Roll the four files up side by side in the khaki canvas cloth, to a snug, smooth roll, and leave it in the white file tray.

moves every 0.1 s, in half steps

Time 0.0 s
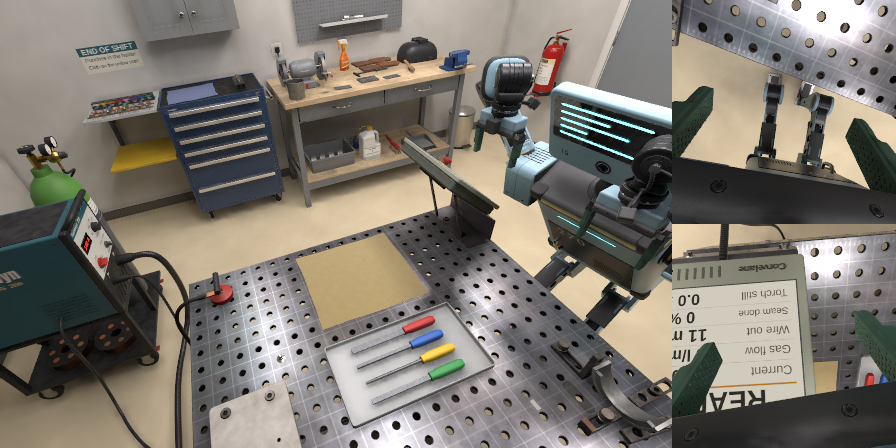C539 R604626466500600500550500413110e623601536 L637640384500600500451500587110e688622338

hold
R500496500 L500496500
R502486500e500490502 L502486500e502488502
R502474500e500478502 L502474502e505474503
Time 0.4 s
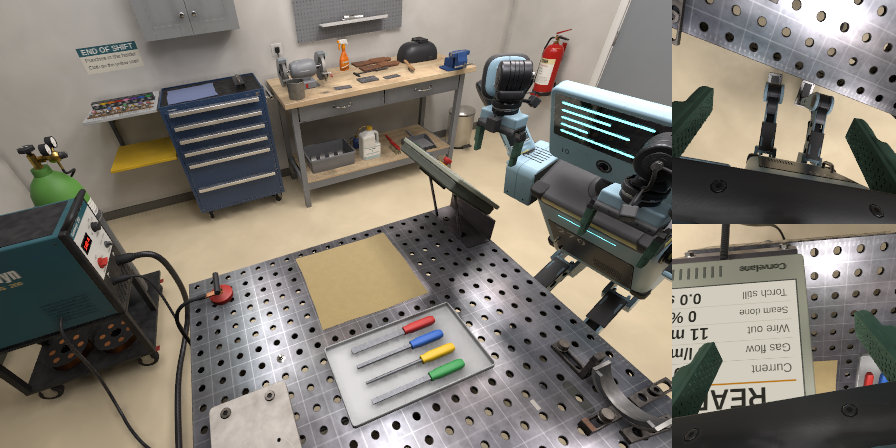C539 R604624466500600500550500413110e623601535 L637638384500600500451500587110e688621339

R502464502e502466502 L502462502e507462505
R502456502e504462499 L500456500e505458507
R500448500500500502500e505458497 L500450500e504454509
R500450498e505458497 L500452500500500502500e504456509
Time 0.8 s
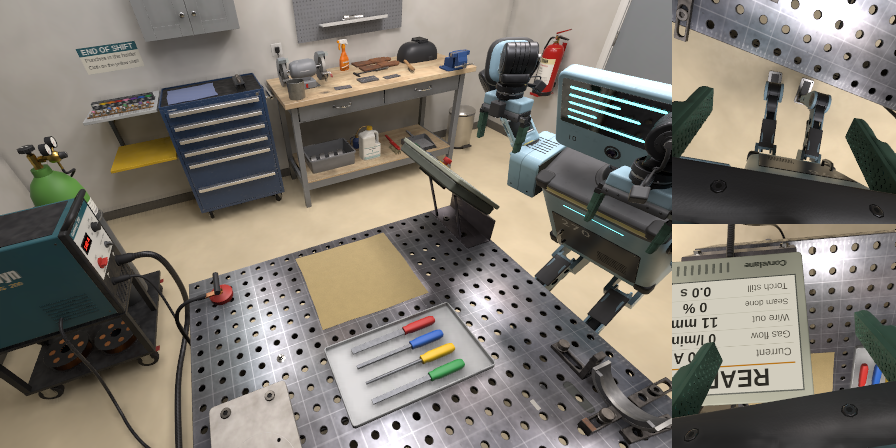C539 R604614467500600499550500413110e623592535 L638628384500600500451500587110e689612340

R500456500e504460499 L500456500e505456507
R500460500e504460499 L500458500e505458507
R500458500e504460499 L500456500e505456507
R500456500e504460499 L500456500e505458507
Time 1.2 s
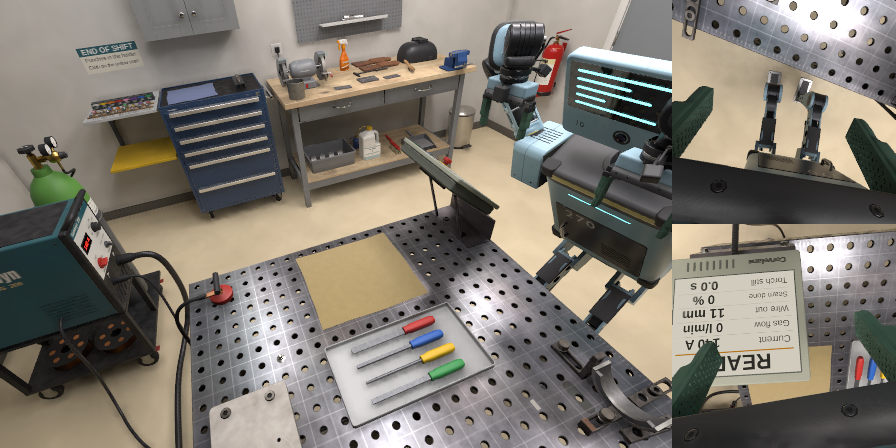C539 R604605467500600500550500413110e624584534 L638618384499600499451500587110e690603342

R500460500e504460501 L502460500e505460505
R500462500e504460501 L502462500e505460505
R500458500e504458501 L500458500e505458505
R500454500e504456499 L500454500e503456507
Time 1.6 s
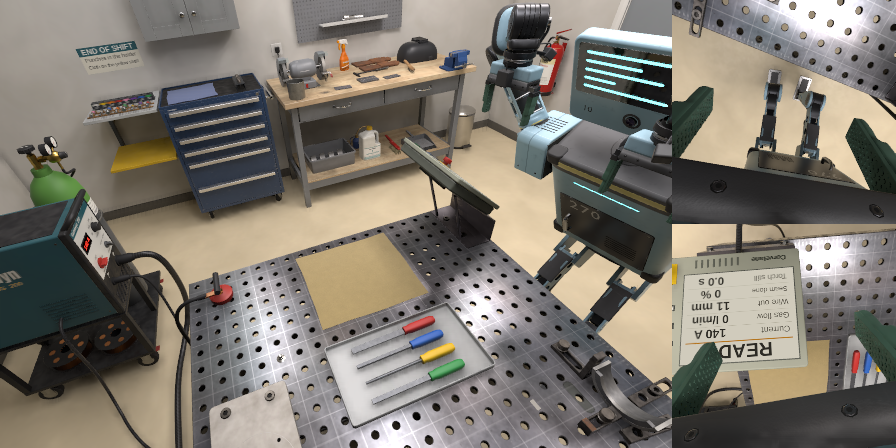C539 R604596467500600500550500413110e625575534 L638609384499600499451500587110e691594343

R500454500e504456499 L500454500e505454507
R500458500e504458501 L500458500e505456507
R500460500e502460500 L500460500e503458507
R500462500e500460502 L498462500e503460505
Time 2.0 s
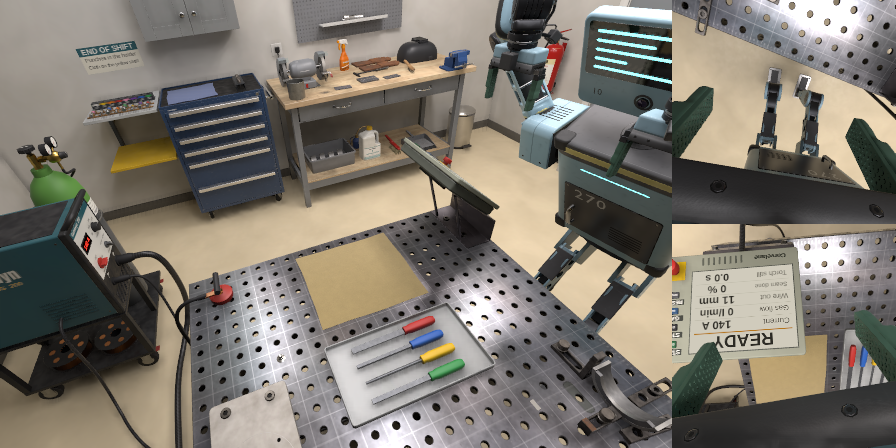C539 R604586467500600500550500413110e626566534 L638600384499600499451500587110e692584344

R498466500e498460502 L498466500e504460503
R498474498e497462504 L498476498e506464501
R496486497500500498500e496476501 L496486497500500498500e502478500
R496496497 L496496497
